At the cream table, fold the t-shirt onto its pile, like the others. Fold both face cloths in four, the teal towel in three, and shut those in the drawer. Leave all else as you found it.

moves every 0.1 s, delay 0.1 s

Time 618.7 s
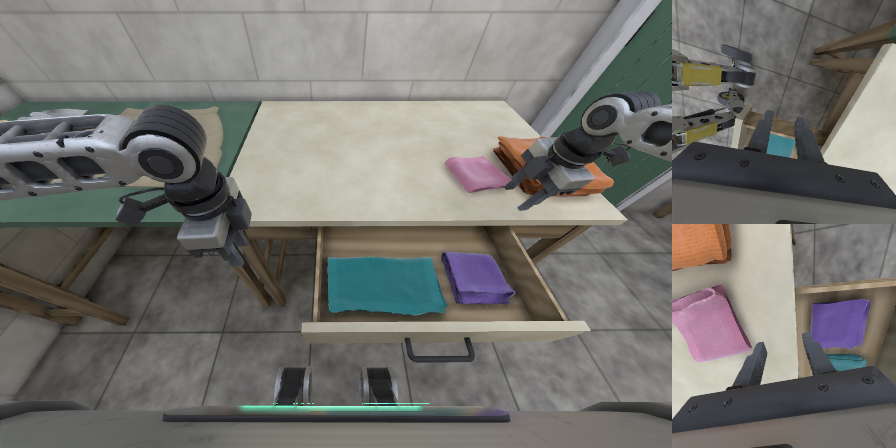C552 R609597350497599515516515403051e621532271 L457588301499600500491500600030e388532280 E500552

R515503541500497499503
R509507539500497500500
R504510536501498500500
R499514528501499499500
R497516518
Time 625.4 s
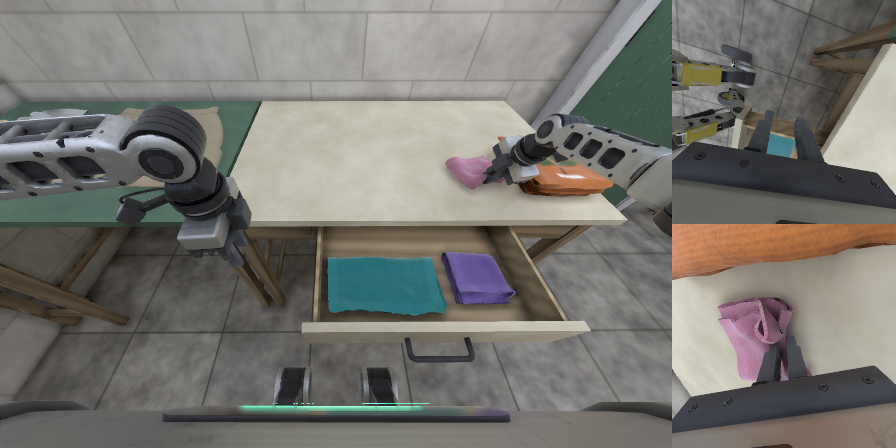C552 R610610379493591541520541411010e606544286 L457588301499600500491500600030e388532280 E500552

R497487499502501502500
R497489499502500502500
R499492499
R499496500501501501500
hold
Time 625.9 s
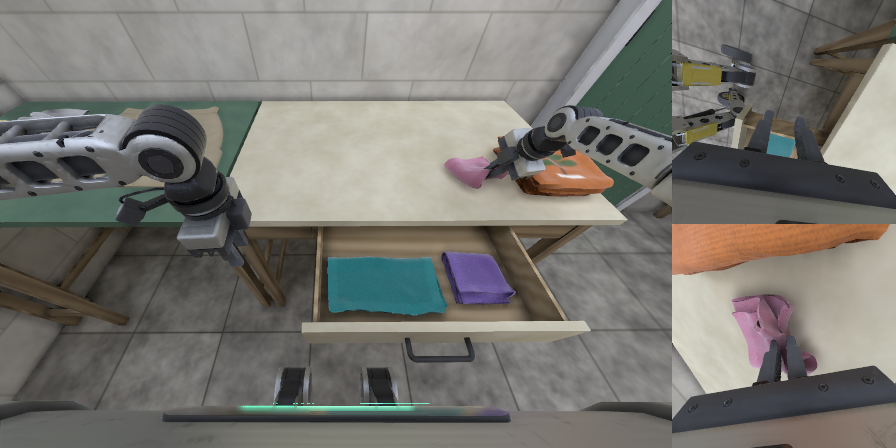C552 R609605379491590543518544412010e609542284 L457588301499600500491500600030e388532280 E500552

hold
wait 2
R500496500
R499491500501501500500
R497486500
R495483500501501500500
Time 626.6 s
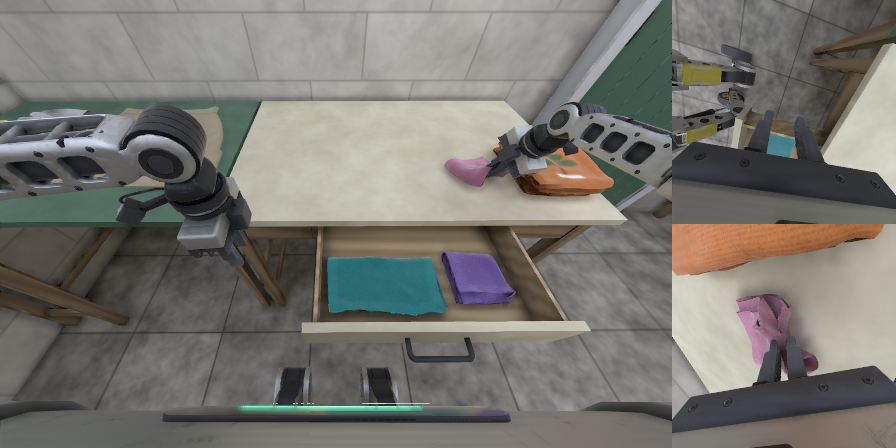C552 R608602379491589544516545412010e611541283 L457588301499600500491500600030e388532280 E500552

R494482500500502500500
R493483498
R492484497500502500500
R492485496500502500500e505489496
R493487496499502500500
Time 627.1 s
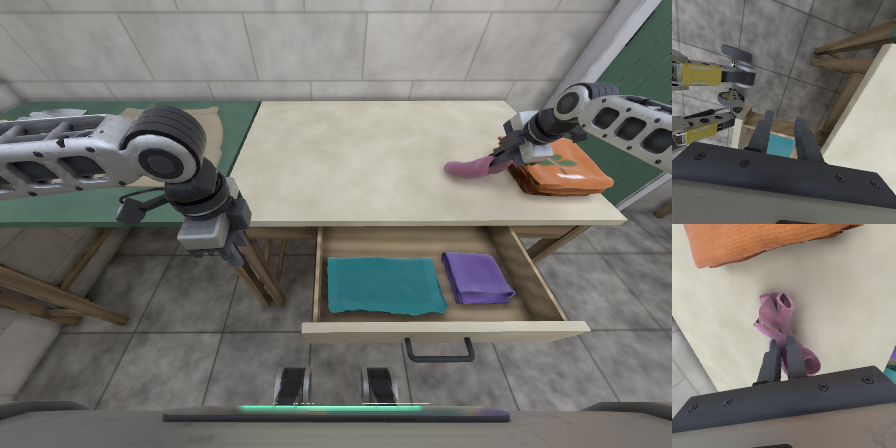C552 R605593378493589544514545412010e613536281 L457588301499600500491500600030e388532280 E500552

R494491497
R496496498
hold
hold
R500500500500501500500
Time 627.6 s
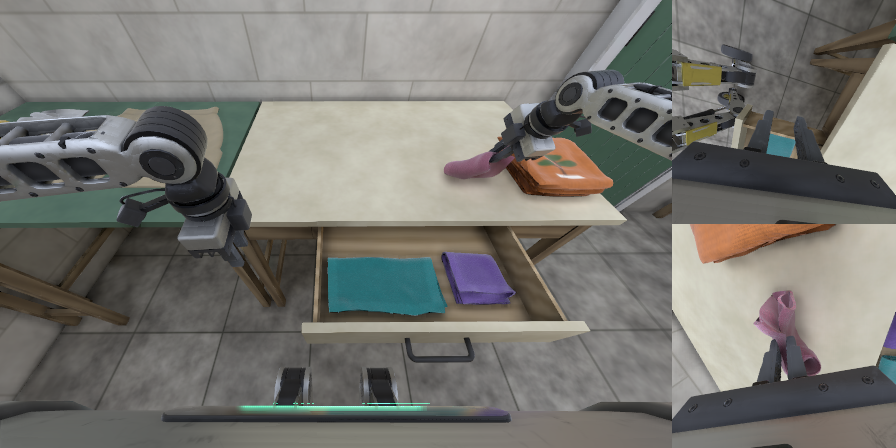C552 R603590376494590543513544411010e613535281 L457588301499600500491500600030e388532280 E500552

hold
hold
hold
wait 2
R497493499
R493486496
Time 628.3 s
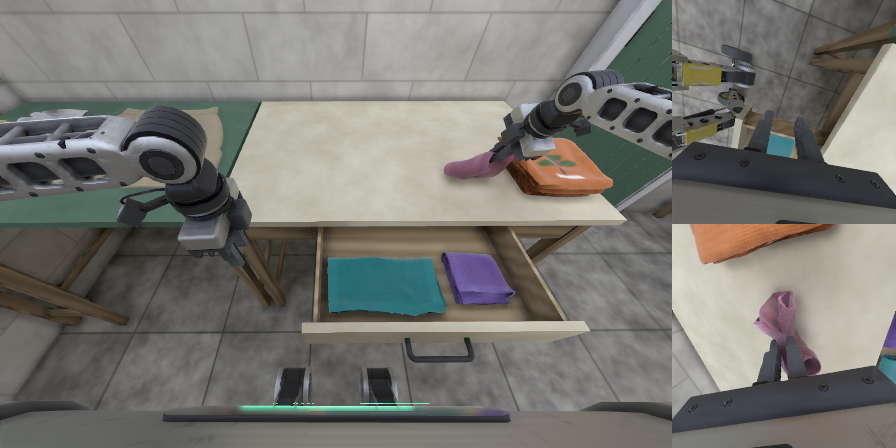C552 R602589376494590543513544411010e614534281 L457588301499600500491500600030e388532280 E500552

R487481492500502500500
R483482488
R480487485500502501500
R478492483500502501500
R476495480500502500500
